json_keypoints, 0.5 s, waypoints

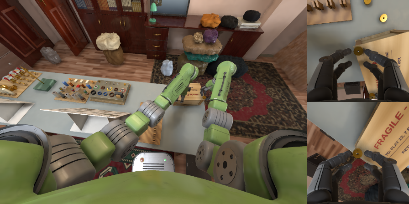R 558 -396 115, 0 0 -100, 83 55 0, 31, tips 19 -24 147, 18 24 147, -18 23 147, -18 -23 147. L 532 -185 116, 0 0 -100, 97 -25 0, 31, tips 18 23 147, 18 -24 147, -18 -23 147, -18 23 146. Base. Camera 103 -2 754, 52 1 -85, 2 -100 0
{"right": {"points": [558.1, -395.8, 235.1, 536.4, -409.9, 115.2, 579.0, -381.5, 115.1], "thumb": [18.5, -23.6, 146.8], "index": [18.4, 23.5, 146.6], "middle": [-18.4, 23.5, 146.8], "ring": [-18.4, -22.9, 146.7]}, "left": {"points": [531.7, -185.1, 236.3, 556.4, -191.5, 116.3, 507.1, -179.0, 116.3], "thumb": [18.1, 23.3, 146.7], "index": [18.4, -23.5, 146.5], "middle": [-18.4, -23.2, 146.8], "ring": [-18.4, 23.1, 146.2]}, "base": [0.0, 0.0, 0.000]}

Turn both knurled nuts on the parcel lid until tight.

{"right": {"points": [565.4, -378.0, 235.9, 570.4, -402.8, 115.8, 559.8, -352.9, 115.9], "thumb": [18.5, -24.2, 146.7], "index": [18.4, 23.9, 146.6], "middle": [-18.4, 23.1, 146.5], "ring": [-18.4, -22.7, 146.8]}, "left": {"points": [550.0, -178.6, 236.6, 566.1, -158.8, 116.6, 534.2, -198.6, 116.6], "thumb": [18.1, 23.1, 146.7], "index": [18.4, -23.6, 146.4], "middle": [-18.4, -23.1, 146.7], "ring": [-18.4, 23.0, 146.2]}}
